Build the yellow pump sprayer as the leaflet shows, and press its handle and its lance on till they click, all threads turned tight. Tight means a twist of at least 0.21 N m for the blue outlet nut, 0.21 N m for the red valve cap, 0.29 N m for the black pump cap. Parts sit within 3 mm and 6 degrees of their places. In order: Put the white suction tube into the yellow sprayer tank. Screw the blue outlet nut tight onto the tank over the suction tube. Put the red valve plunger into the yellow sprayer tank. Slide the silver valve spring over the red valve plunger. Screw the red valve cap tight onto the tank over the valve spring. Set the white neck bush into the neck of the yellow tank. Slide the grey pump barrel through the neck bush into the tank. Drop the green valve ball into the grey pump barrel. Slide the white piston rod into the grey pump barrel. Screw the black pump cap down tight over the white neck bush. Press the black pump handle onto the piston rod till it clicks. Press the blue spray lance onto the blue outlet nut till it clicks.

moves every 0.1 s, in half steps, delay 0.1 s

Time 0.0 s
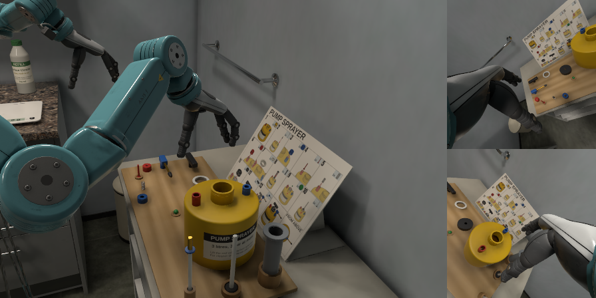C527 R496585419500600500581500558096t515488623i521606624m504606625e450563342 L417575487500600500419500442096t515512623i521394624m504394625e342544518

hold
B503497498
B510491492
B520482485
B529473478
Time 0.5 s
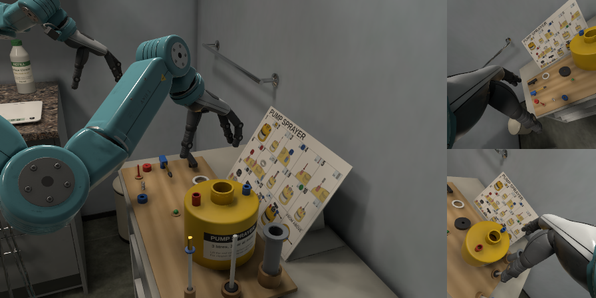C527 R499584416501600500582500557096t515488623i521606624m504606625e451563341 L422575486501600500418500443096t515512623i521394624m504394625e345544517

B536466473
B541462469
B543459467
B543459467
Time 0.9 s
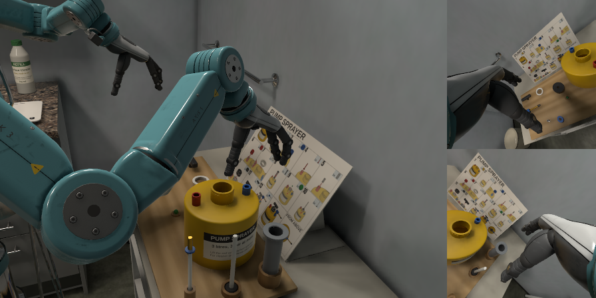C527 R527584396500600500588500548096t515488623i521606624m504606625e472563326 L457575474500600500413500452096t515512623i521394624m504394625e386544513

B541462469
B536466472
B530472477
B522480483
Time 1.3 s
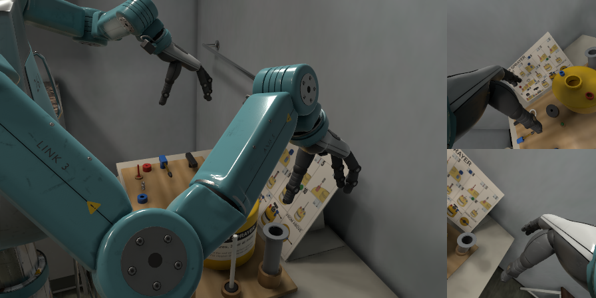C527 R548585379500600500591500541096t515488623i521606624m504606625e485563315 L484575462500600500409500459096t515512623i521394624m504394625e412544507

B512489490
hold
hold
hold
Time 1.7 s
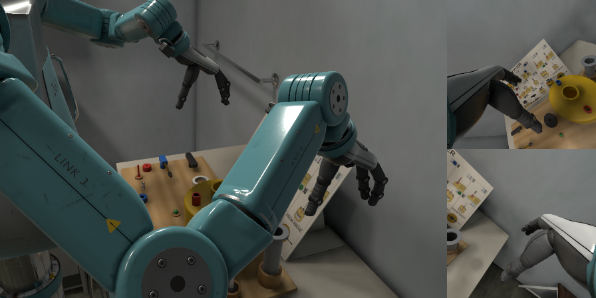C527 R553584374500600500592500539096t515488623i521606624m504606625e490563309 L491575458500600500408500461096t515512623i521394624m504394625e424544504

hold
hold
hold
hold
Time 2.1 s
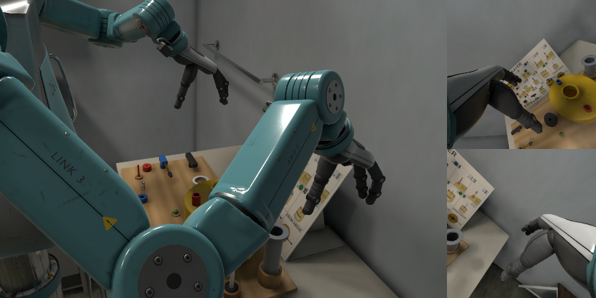C527 R553585374500600500592500539096t515488623i521606624m504606625e490563309 L491575458500600500408500461096t515512623i521394624m504394625e424544504

hold
Ri499500500m500496500
Ri497500500m500476497
Ri496500500m501449480
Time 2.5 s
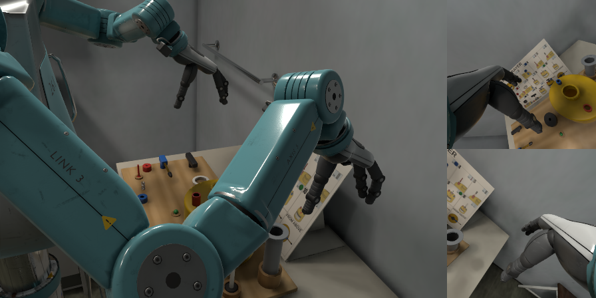C527 R553585374500600500592500539096t515488623i520606624m504599625e490563309 L491575458500600500408500461096t515512623i521394624m504394625e424544504

Ri495500500m502444456
Rm502464456
Rm501486472
Rm501497491
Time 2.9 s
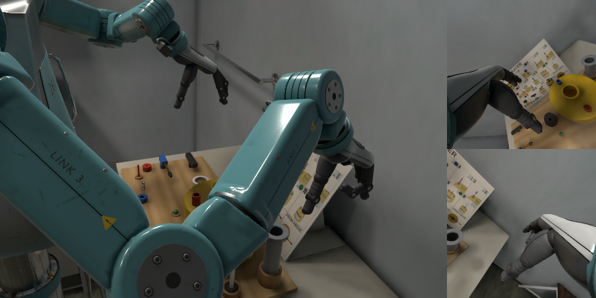C527 R553585374500600500592500539072t515488623i516605624m506545582e490563309 L491575458500600500408500461096t515512623i521394624m504394625e424544504

Rm500499494
hold
hold
Li501500500
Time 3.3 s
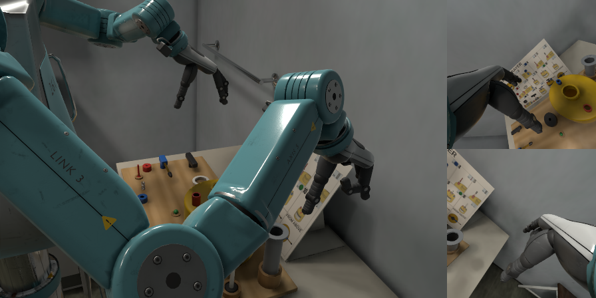C527 R553585374500600500592500539072t515488623i515605624m506544574e490563309 L491575458500600500408500461096t515512623i521394624m504394625e424544504

Li502500500m501500500
Lm502500500
Li502500500
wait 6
R500498500e503506501 L500498500e503504501
Re506510501 Le506508501
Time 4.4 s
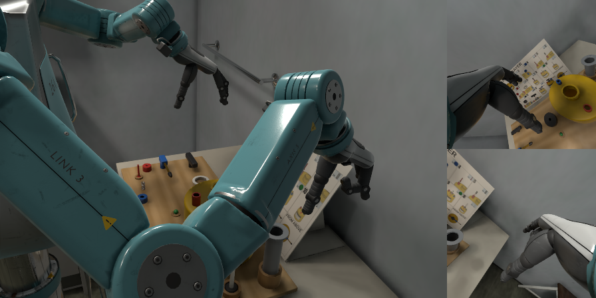C527 R553584374500600500592500539072t515488623i515605624m506544574e491563309 L491575458500600500408500461096t515512623i524395624m506394625e424544504

Re508512502 Le508512502
Re508514502 Le508512502
Re511518502 Le510514501
Re512518504 Le511516502
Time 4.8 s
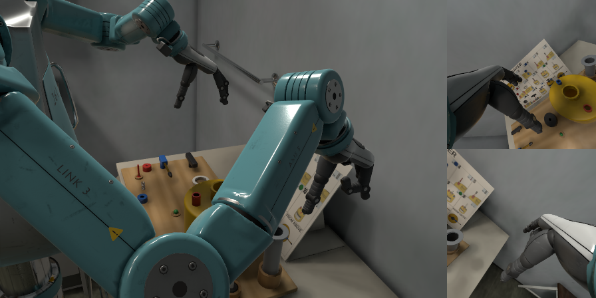C527 R553584374500600500592500539072t515488623i515605624m506544574e492565309 L491575458500600500408500461096t515512623i524395624m506394625e425546505

Re515520504 Le513518501
R500498500e515522504 Le516518502
Re516524506 L500498500e517520501
Re517524508 Le517522501
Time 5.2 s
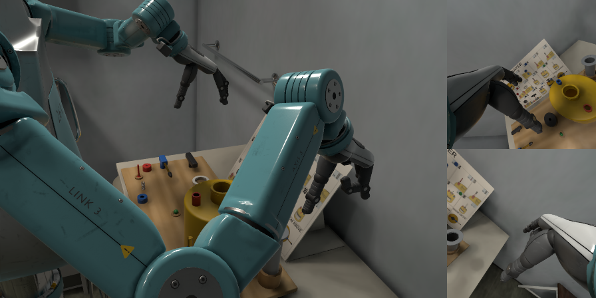C527 R553584374500600500592500539072t515488623i515605624m506544574e496571310 L491575458500600500408500461096t515512623i524395624m506394625e429551505

Re518524509 Le517520501
Re518524509 Le517520501
Re518524509 Le519520499
Re520522508 Le519520499
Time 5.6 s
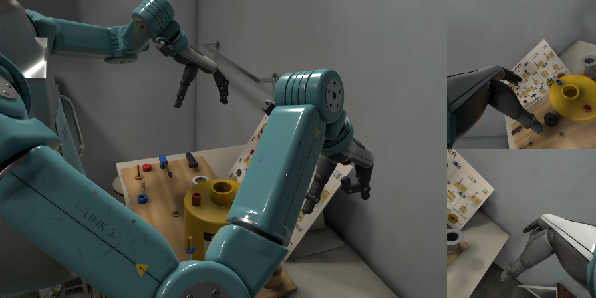C527 R553584374500600500592500539072t515488623i515605624m506544574e498575312 L491575458500600500408500461096t515512623i524395624m506394625e432555505

Re520522508 Le519520499
Re519522511 Le521520498
Re519522511 L500500500e521518498
Re519522511 Le519514499
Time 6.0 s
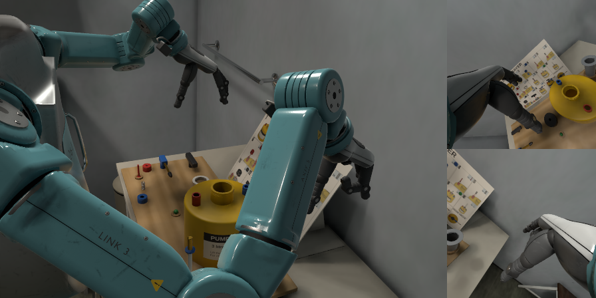C527 R553584374500600500592500539072t515488623i515605624m506544574e504581314 L491575458500600500408500461096t515512623i524395624m506394625e437560505

Re519520511 Le515506504
Re519520511 Le512498507
Re519520511 Le510496508
Re521520513 L500502500e511500505
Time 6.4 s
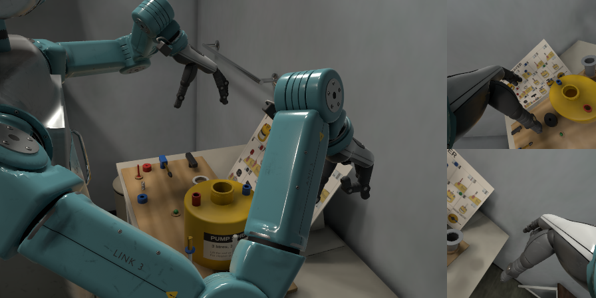C527 R553584374500600500592500539072t515488623i515605624m506544574e508586317 L491575458500600500408500461096t515512623i524395624m506394625e439561506

Re521518513 Le511502505
R500502500e519516511 Le509502503
R500502500e516514509 Le507502503
Re510510508 L500500500e504502502
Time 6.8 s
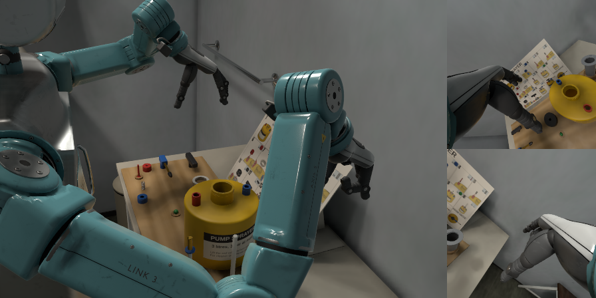C527 R553584373500600500592500539072t515488623i515605624m506544574e511589318 L491575458500600500408500461096t515512623i524395624m506394625e441561507

Re507506507 Le503500501
R500502500 L500502500
Re504504502 Le501502502
hold
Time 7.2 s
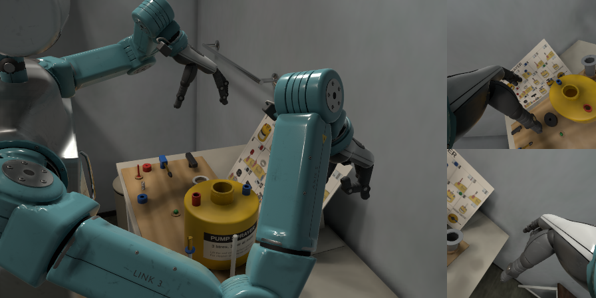C527 R553584374500600500592500539072t515488623i515605624m506544574e513590320 L491575458500600500408500461096t515512623i524395624m506394625e442561507

hold
hold
hold
hold
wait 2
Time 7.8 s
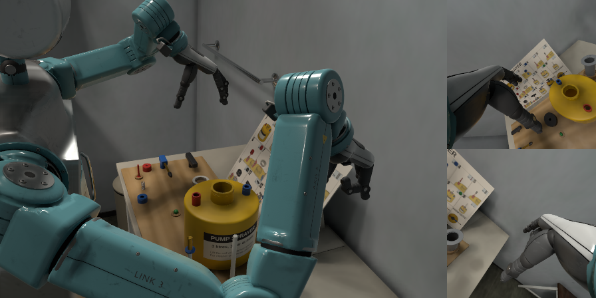C527 R553585373500600500592500539072t515488623i515605624m506544574e513591320 L491575458500600500408500461096t515512623i524395624m506394625e442561507

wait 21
R483502504500498500500t500504501i500490501e500498493 L508508512500502500500t500496501i500507501m500504500e485496510
R465504509500494500500t500510502i500485502e497494481 L513518523500508500500t500491501i500513501m500510500e467494522
R453510512500474500500t500511501i500484501e491490458 L514528529500528500500t500489501i500514501m500512500e444498535
R444518513500454500500t500513500i500487500e485486438 L514536529500550500500t500487500i500511500m500512500e435518539
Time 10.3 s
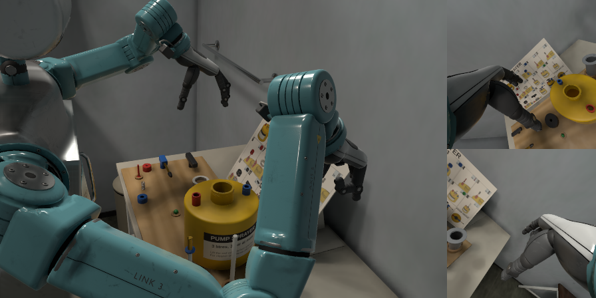C527 R549585374500600500591500541063t515492624i515596625m506544574e513590318 L493577460500600500407500463093t515508624i524402626m506398625e439560509

R432530514500442500500t500510500i500488500e481488431 L517542532500562500500t500488500i500511500m500512500e437542535
R423536518501436502500t500511500i500488500e478504445 L520548537500566500500t500488500i500511500m500512500e445556525
R415538521501434502500t500512500i500488500 L524556544499566498500t500488500i500505500m500512500
R409540522501434502500t500511500i500488500 L524562547499566498500t500495500i500505500m500505500
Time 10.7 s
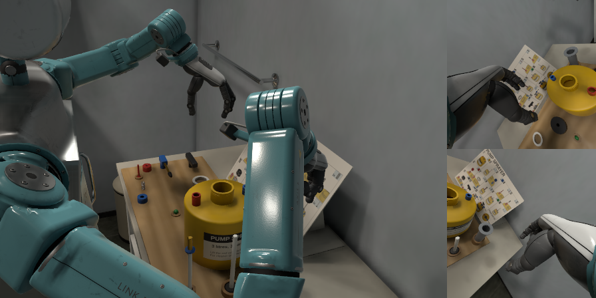C527 R533592378501600500564500577039t515507625i515579625m506544574e508590304 L497587468499600500401499511060t515492624i524418626m506415625e424570517

R406542522499436503500t500510500i500495500 L524562547500566500500t500496500m500505500
R406542522499436503500t500509500i500495500 L524560544500566500500t500498500i500502500m500502500
R409542522501434502500t500509500 L524556539502566499500t501484498i499508499m500509498
R413540522501434502500t500502499i500493499 L520550537502564499500t500499500i500501500m500501500
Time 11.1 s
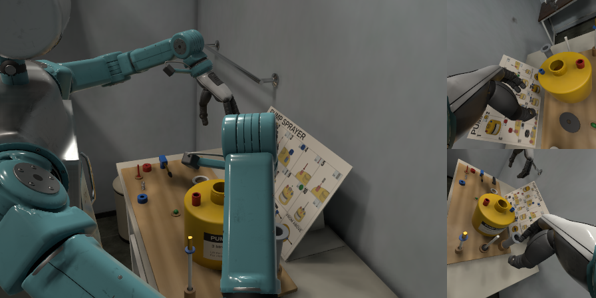C527 R515599382501600499528501596024t515518625i515571625m506544574e505595303 L502599477499600499414500551051t515487624i524421626m506421625e421576517

R421536519501434502500t501515496i502481495m500500498 L518546534502556499500t500501500
R432532517501438502500t500503500i499500500m500500501 L516542528500544500500
R440532514501456502500t501512498i501492498m500500499 L513538523500526500500
R448530513500474500500t499496502i498510503m500500501 L509532518502512499500
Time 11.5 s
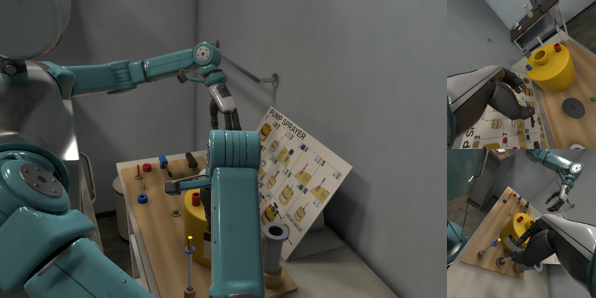C527 R497608387500600500476500597008t516529623i516560624m506544574e503602307 L506610484499600499444500583047t515484624i524422626m506422625e428582514

R467528508500488500500i499507501 L505518511
R485526503 L502506503
R496518501
hold
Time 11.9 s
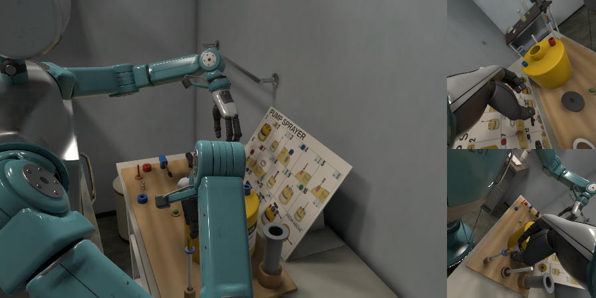C527 R491614388501600500468500595014t515526624i515567625m506544574e502605307 L507613486500600500446500584047t515484624i524422626m506422625e429582513

hold
R500500500498498501500
hold
R500500500500500500500
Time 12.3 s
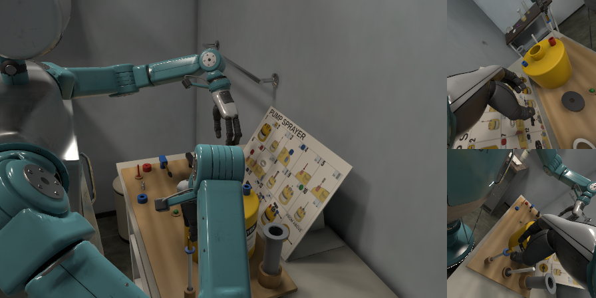C527 R491614388500600500468500595016t515525625i515568625m506544574e501605307 L507613486500600500446500584047t515484624i524422626m506422625e429582513

hold
hold
R502516503
R502532506
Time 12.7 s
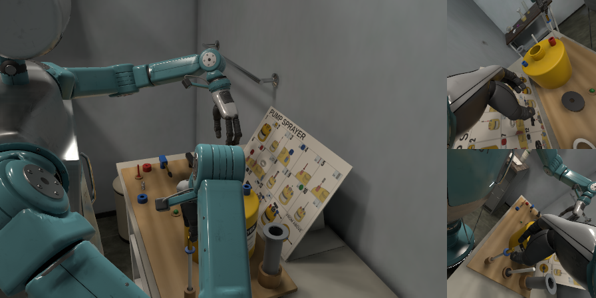C527 R491614388500600500468500595016t515525625i515568625m506544574e501605307 L507613486500600500446500584047t515484624i524422626m506422625e429582513

R501536504
R500530500
R500518500
R500506500
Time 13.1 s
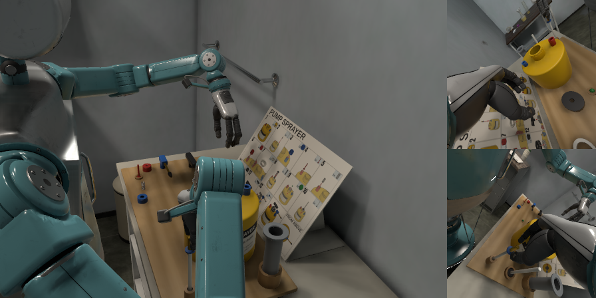C527 R491622389500600500468500595016t515525625i515568625m506544574e498608305 L507613486500600500446500584047t515484624i524422626m506422625e429582513

hold
Rt500505500i500498500
Rt500507500i500496500
hold
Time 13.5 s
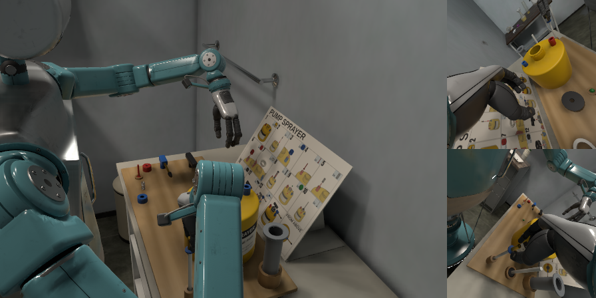C527 R491622389500600500468500595013t515527625i515568625m506544574e498608305 L507613486500600500446500584047t515484624i524422626m506422625e429582513

Rt500506500i500496500
Rt500505500i500496500
Rt500505500i500496500
Rt500505500i500496500
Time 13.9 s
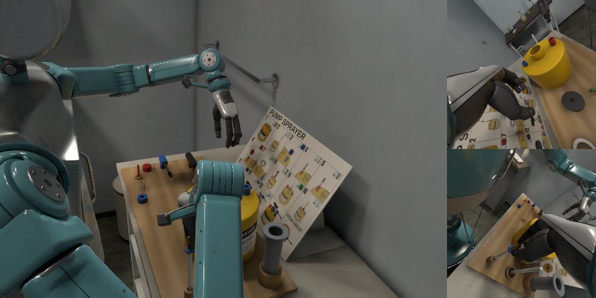C527 R491622389500600500468500595003t515535625i515562625m506544574e498608305 L507613486500600500446500584047t515484624i524422626m506422625e429582513

Rt500505500i501495500
Rt500505500i501495500
Rt500502499i500499500
Rt500505498i500496499m500500499
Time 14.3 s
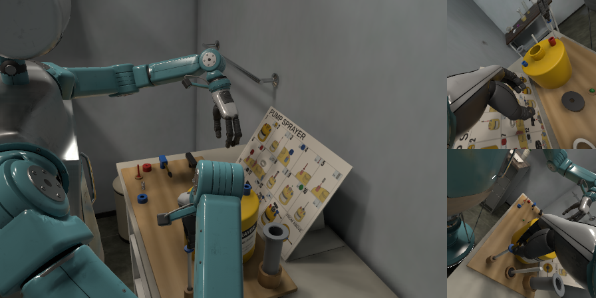C527 R491622389500600500468500595000t515538625i516560626m506544574e498608305 L507613486500600500446500584047t515484624i524422626m506422625e429582513

Rt500506498i500495498m500500497
Rt500507498i501493498
Rm500500497
Rt501507498m500500497
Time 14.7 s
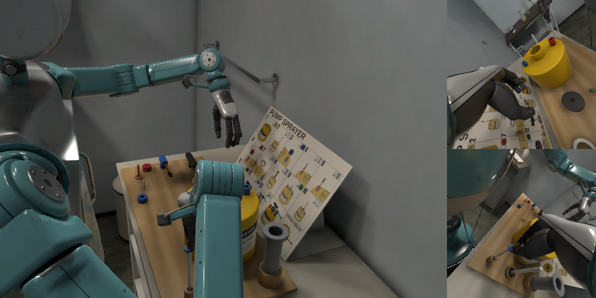C527 R491622389500600500468500595000t515539625i516559626m506544571e498608305 L507613486500600500446500584047t515484624i524422626m506422625e429582513

Rm500500497
Rm500500497
hold
R500492500
R500486500
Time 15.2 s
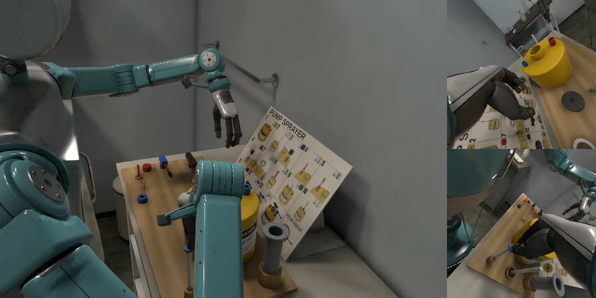C527 R491622389500600500468500595000t515539625i516559626m506544568e498608305 L507613486500600500446500584047t515484624i524422626m506422625e429582513

R500480500
R500476500
R500470500
R500462500
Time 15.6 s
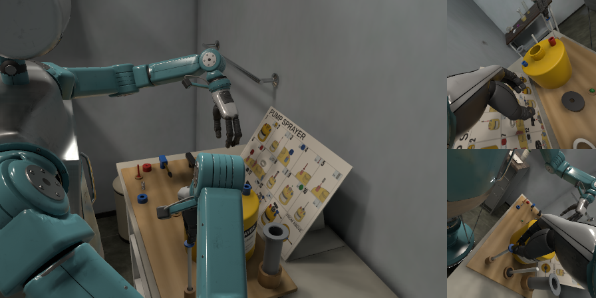C527 R491618389500600500468500595000t515539625i516559626m506544568e500607307 L507613486500600500446500584047t515484624i524422626m506422625e429582513

R501454502500502500500
R502450503e522482526
R504442509500504500500
R509436518500508500500
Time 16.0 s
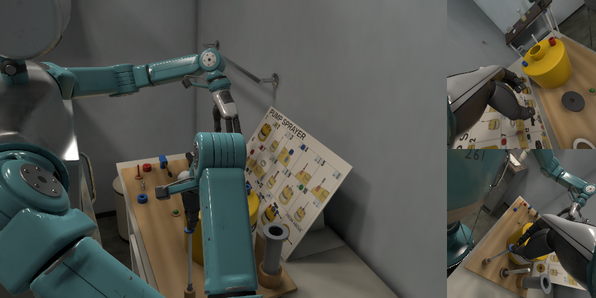C527 R491607389500600500469500595000t515539625i516559626m506544568e506601313 L507613486500600500446500584047t515484624i524422626m506422625e429582513

R516434528500512500500
R522434536501514502500
R527434547501516502500
R533434557500518500500
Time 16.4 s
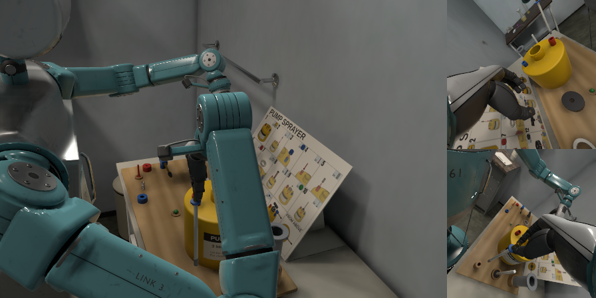C527 R495592396500600500478500598000t515539625i516559626m506544568e513592324 L507613486500600500446500584047t515484624i524422626m506422625e429582513

R538438568502520499500e526436560
R542444573502522499500e520432552
R545450575502524499500e513440556
R548454579502522499500
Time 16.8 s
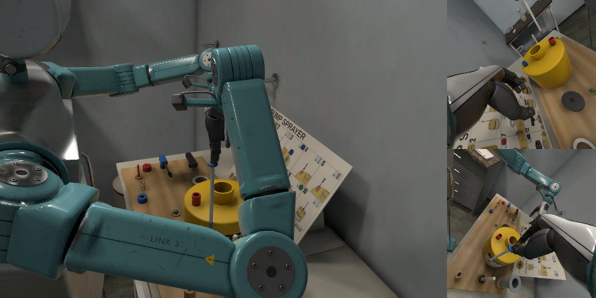C527 R503579411500600500493500600000t515539625i516559626m506544568e518578337 L507613486500600500446500584047t515484624i524422626m506422625e429582513

R548460583502522499500
R549466585503524498500
R546480580503524498500
R540494572502522499500
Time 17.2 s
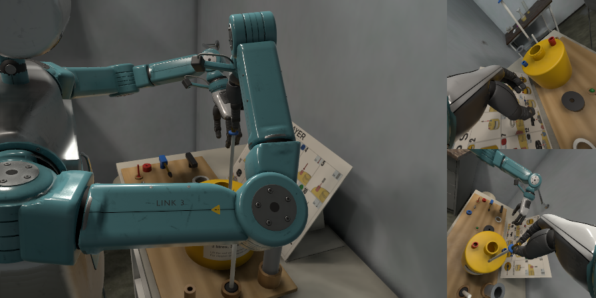C527 R512572426500600500508500600000t515539625i516559626m506544568e518571348 L507614486500600500446500584047t515484624i524422626m506422625e429582513

R535504560502518499500e493474533
R531510549503516498500e496472519
R524516537503514498500
R518520527502510499500
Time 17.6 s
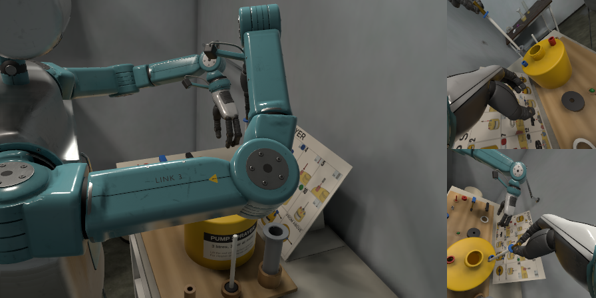C527 R521572441500600501523499597000t515539625i516559626m506544568e516564357 L507613486500600500446500584047t515484624i524422626m506422625e429582513

R510522515502506499500
R504518507
R500510500
hold
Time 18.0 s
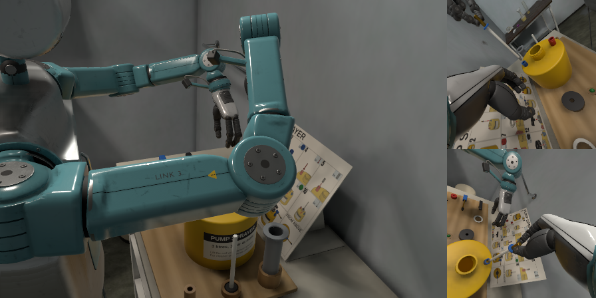C527 R522576444500600502527498596000t515539625i516559626m506544568e516566358 L507613486500600500446500584047t515484624i524422626m506422625e429582513

R500500500
hold
hold
hold
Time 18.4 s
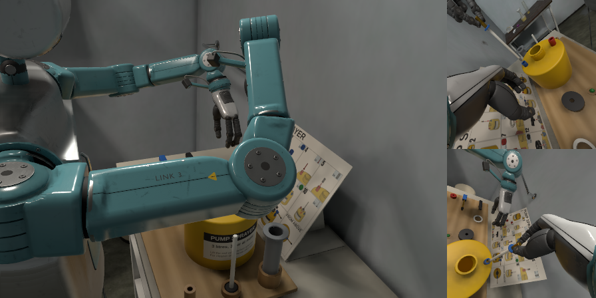C527 R522576444501600502527498596000t515539625i516559626m506544568e516566358 L507613486500600500446500584047t515484624i524422626m506422625e429582513

hold
hold
hold
R500504500
R501506502
